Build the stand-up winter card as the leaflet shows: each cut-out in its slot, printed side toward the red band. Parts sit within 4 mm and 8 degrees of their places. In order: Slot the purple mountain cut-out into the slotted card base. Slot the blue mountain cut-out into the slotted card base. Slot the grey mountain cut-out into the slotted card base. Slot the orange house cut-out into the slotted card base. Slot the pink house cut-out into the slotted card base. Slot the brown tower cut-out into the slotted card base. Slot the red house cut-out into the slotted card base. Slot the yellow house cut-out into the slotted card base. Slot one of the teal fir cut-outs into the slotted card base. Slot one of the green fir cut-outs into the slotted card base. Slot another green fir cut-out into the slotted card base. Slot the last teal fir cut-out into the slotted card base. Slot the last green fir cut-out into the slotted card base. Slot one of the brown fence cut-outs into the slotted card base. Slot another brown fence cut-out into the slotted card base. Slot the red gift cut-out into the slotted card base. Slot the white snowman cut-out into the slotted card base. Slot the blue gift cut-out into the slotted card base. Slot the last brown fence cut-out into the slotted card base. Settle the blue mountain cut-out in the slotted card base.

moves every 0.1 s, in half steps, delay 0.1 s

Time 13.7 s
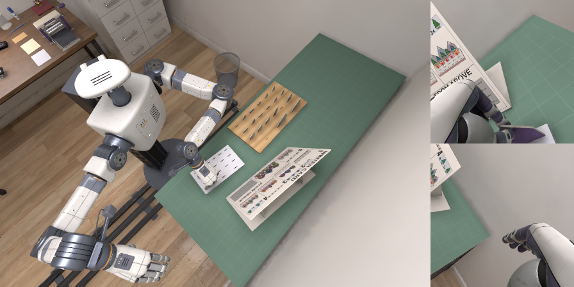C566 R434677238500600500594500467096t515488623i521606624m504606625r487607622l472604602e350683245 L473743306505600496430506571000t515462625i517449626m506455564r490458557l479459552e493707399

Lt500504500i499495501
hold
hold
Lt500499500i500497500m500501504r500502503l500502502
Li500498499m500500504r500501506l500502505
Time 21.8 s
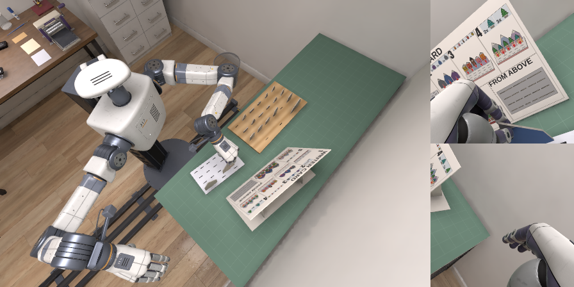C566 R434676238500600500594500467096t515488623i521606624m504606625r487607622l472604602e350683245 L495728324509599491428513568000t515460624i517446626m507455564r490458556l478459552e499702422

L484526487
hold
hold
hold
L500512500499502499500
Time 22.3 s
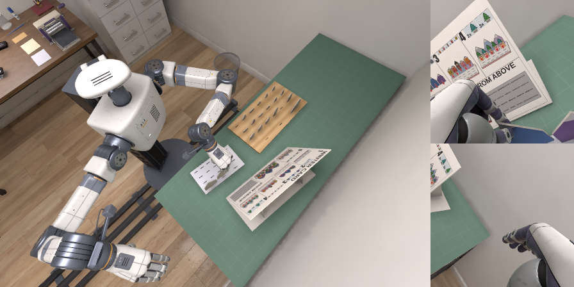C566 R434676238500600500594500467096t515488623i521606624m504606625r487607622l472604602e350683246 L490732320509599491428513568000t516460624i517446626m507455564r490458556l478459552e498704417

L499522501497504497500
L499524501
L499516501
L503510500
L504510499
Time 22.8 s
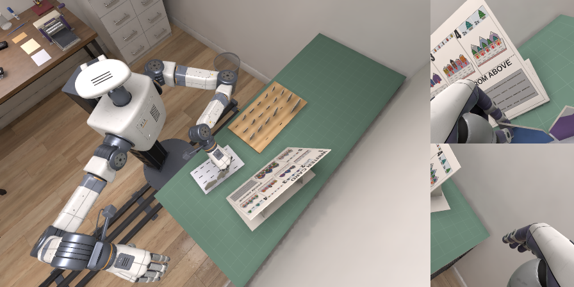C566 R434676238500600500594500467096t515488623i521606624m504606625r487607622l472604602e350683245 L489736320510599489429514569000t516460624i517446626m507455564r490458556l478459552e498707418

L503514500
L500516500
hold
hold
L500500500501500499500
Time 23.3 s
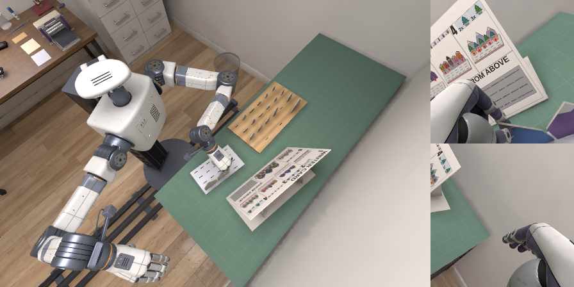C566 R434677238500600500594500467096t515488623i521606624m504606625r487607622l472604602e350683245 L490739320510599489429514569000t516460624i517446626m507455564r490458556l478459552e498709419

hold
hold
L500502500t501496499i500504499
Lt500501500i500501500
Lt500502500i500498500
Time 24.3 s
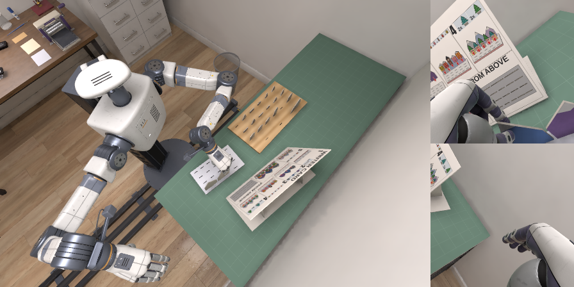C566 R434677238500600500594500467096t515488623i521606624m504606625r487607622l472604602e350683245 L490739320510599490429514569000t515464624i517443626m507455563r490458556l478459552e498709419

L500496500i499497499m500501504r500503505
L500482500m500502505r500501505l501502503
L499460501r500501505l501502503
L506448506m500501504r500499503l501501503
L517452517r500500502
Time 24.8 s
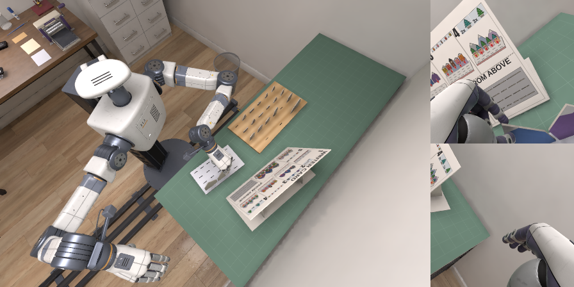C566 R434677238500600500594500467096t515488623i521606624m504606625r487607622l472604602e350683245 L490736320510599490429514569003t515467624i516440625m507458571r490460564l479461556e498707418

L541470538m500499502l500500502
L566486559501498501500r500500501e508490575
L584496574m500499502
L590498580
L588502581500498500500
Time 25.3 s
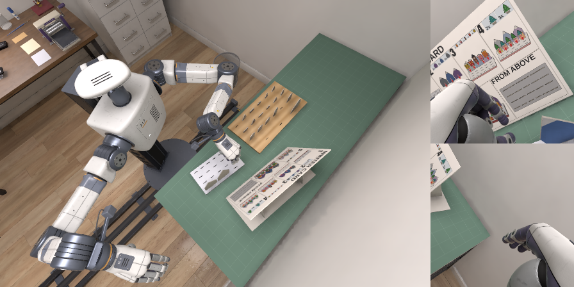C566 R434677238500600500594500467096t515488623i521606624m504606625r487607622l472604602e350684245 L501729330510599491429514569003t515467624i516440625m507457573r490460566l478462559e499703431

L588502581
L588500578501498501500e487498585
L590500580501498501500
L588500578
L587500580501498501500
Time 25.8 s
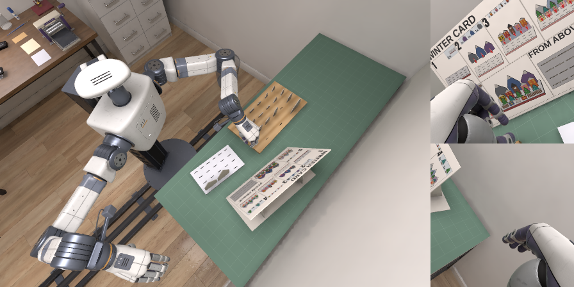C566 R434676238500600500594500467096t515488623i521606624m504606625r487607622l472604602e350684245 L523729350509599491428513568003t515467624i516440625m507456574r490460566l478462559e497704452

L588498578
L590500580500496500500
L588502578
L587500580500498500500e486494534
L588500581501498501500e490490524
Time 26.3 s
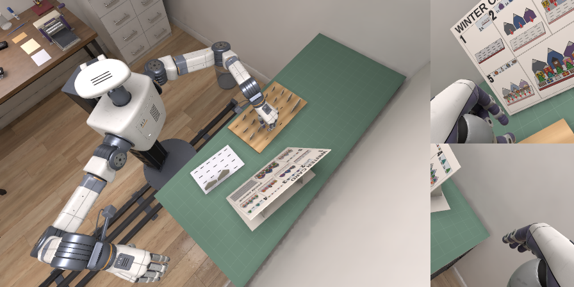C566 R434677238500600500594500467096t515488623i521606624m504606625r487607622l472604602e350684245 L545729369509599492426512567003t515467624i516440625m507456574r490460566l478462559e492705464

L590498580
L588500578501498501500
L588500578500498500500
L588500578500496500500
L590500580
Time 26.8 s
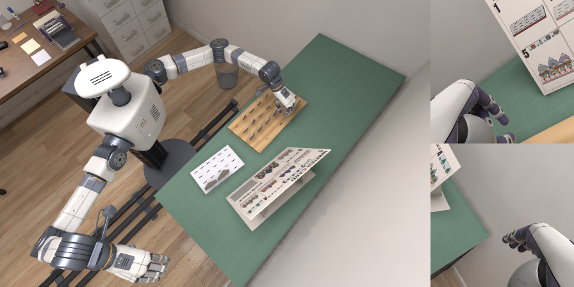C566 R434677238500600500594500467096t515488623i521606624m504606625r487607622l472604602e350684245 L567729389507599493425510566003t515467624i516440625m507456574r490460566l478462559e491703467

L588500578
L588500578503498500500
L577506570
L556518552
L533522532500498500500
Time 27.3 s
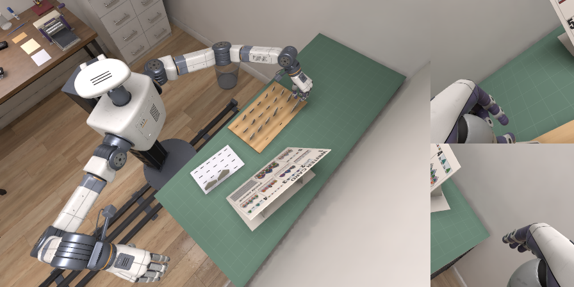C566 R434677238500600500594500467096t515488623i521606624m504606625r487607622l472604602e350684245 L588729408507600493424509564003t515467624i516440625m507456574r490460566l478462559e495701459

hold
hold
hold
L500500500
L500504500
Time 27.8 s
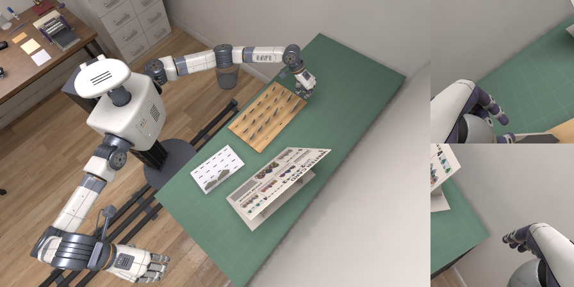C566 R434677238500600500594500467096t515488623i521606624m504606625r487607622l472604602e350684245 L592732412507600493424509564003t515467624i516440625m507456574r490460566l478462559e496701456

L503518500
L501534501
L500544500
L500544500t500495500i500504500e494514509
L500532500e497508506
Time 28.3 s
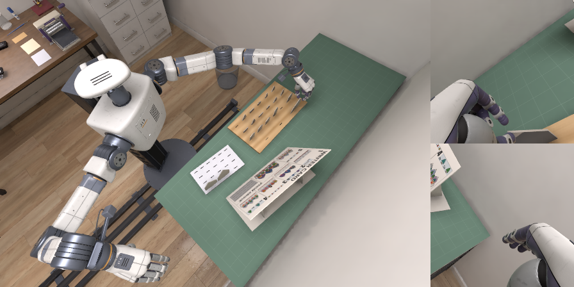C566 R434677238500600500594500467096t515488623i521606624m504606625r487607622l472604602e350684245 L592737412507600493424509564003t515467624i516440625m507456574r490460566l478462559e495704456

L500518500i500504500
Lt500496500i501505500
Lt500496500
L500500500t500496500i501505500
Lt500498499i500503499
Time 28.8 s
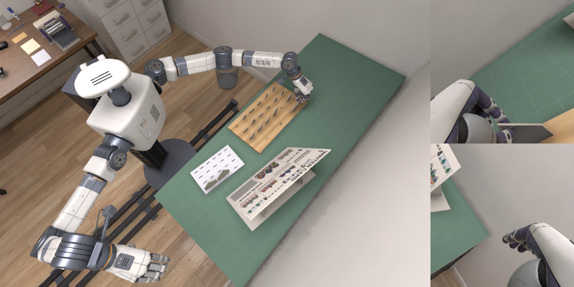C566 R434677238500600500594500467096t515488623i521606624m504606625r487607622l472604602e350683245 L593742412507600493424509564000t515461625i516445626m507456574r490460566l478462559e495705457

L500492500t500494498i501507497m500500498r500500498l501499499
L500482500t500493497i501508496m500500497r500500497l501499497
L500464500t501491497i502508497
L500454500m500500497r500500497
L500464500i501508498m500500497r500500497l500500498
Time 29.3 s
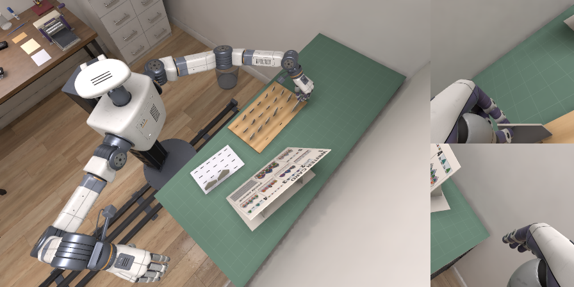C566 R434677238500600500594500467096t515488623i521606624m504606625r487607622l472604602e350684245 L593738412507600493424509564000t515460624i517446625m507456572r490460563l479461557e495704457

L500484500m500500497l500500498
Lm500500497r500500497l501499498
Lm500500497l501499498
Lm500500497r500499497l500499498
L494494494
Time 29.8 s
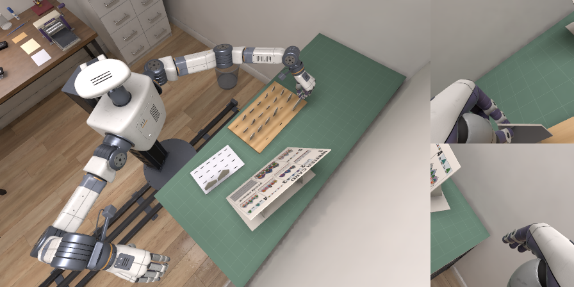C566 R434677238500600500594500467096t515488623i521606624m504606625r487607622l472604602e350684245 L593734412507600493424509564000t515460624i516446626m507456567r490460560l479460554e496702456

L483482483m500499497l500499498
L463480466500502500500
L440486444500504500500r500499499
L423498430500504500500
L417500422e483508537
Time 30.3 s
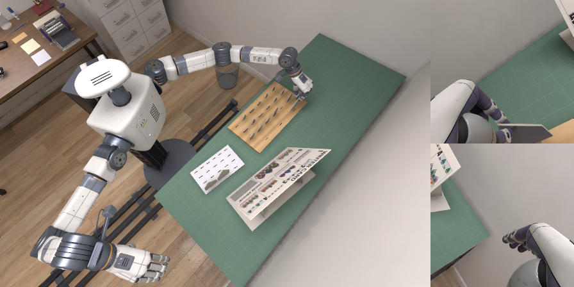C566 R434677238500600500594500467096t515488623i521606624m504606625r487607622l472604602e350684245 L586731406507600494424510565000t515460624i516446626m507455564r490459557l479459551e494702461

L417500424499504501500
L420500424
L420500424499504501500
L417502422
L419500423499504499500
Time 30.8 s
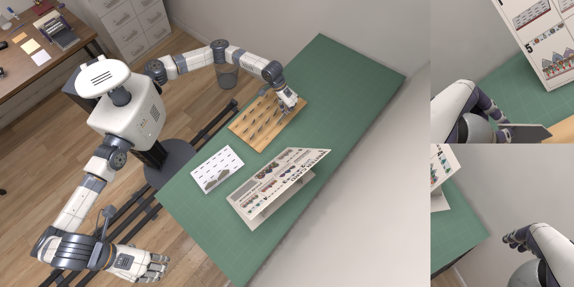C566 R434676238500600500594500467096t515488623i521606624m504606625r487607622l472604602e350683245 L566731387507599493426510567000t515460624i516446626m507455564r490458557l479459551e491704467

L419500423e504500490
L419500423499504501500e507496484
L420498424499504501500
L419500423499504501500
L419500423499504501500
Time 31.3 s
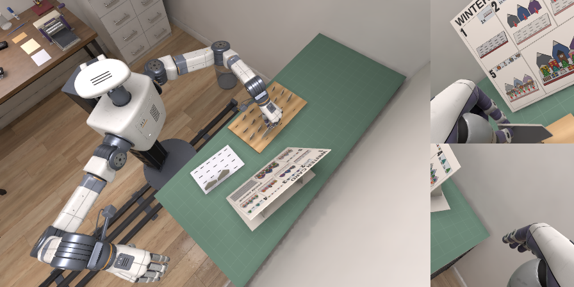C566 R434677238500600500594500467096t515488623i521606624m504606625r487607622l472604602e350683245 L546731368507599492428511568000t515460624i516446626m507455564r490458557l479459551e493705463

L419502426500504500500
L419500426500504500500
L419500423500504500500
L419498423499504501500e515496439
L419500423e514494435
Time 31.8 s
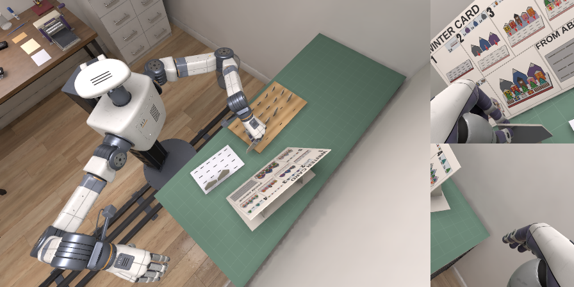C566 R434676238500600500594500467096t515488623i521606624m504606625r487607622l472604602e350683245 L525731350507599491430511571000t515460624i516446626m507455564r490458557l479459551e496706452

L420500424500504500500e512492428
L430510434
L451524455500502500500
L474530478
L490520493
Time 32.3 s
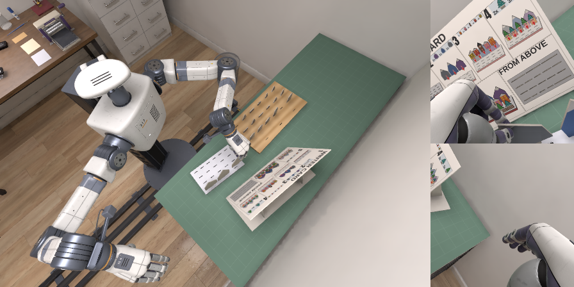C566 R434677238500600500594500467096t515488623i521606624m504606625r487607622l472604602e350683245 L508733333507599491432511572000t515460624i516446626m507455564r490458557l479459551e499706437

hold
hold
hold
L499510499
L497520500499500499500
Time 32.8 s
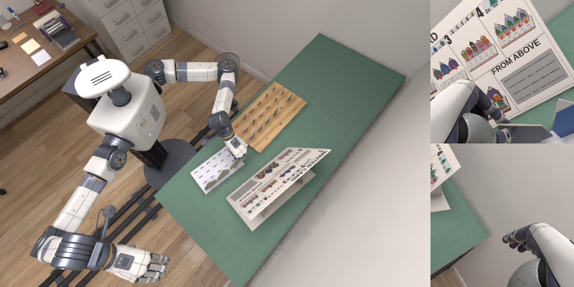C566 R434677238500600500594500467096t515488623i521606624m504606625r487607622l472604602e350683245 L506735332506599490432511572000t515460624i516446626m507455564r490458557l479459551e499707436

L497522500
L500516500
L503512500
L504512501
L503512500
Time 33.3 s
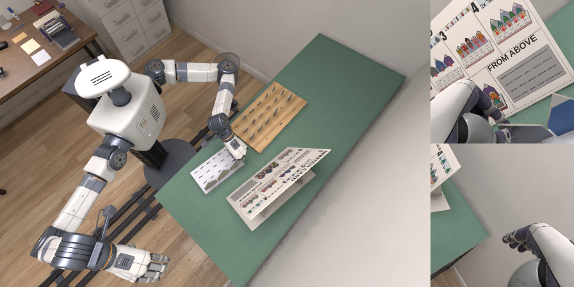C566 R434677238500600500594500467096t515488623i521606624m504606625r487607622l472604602e350683245 L506739332507599490432512572000t515460624i516446626m507455564r490458557l479459551e498710436

L500514500
hold
hold
Lt502492498r499499499
L500502500
hold
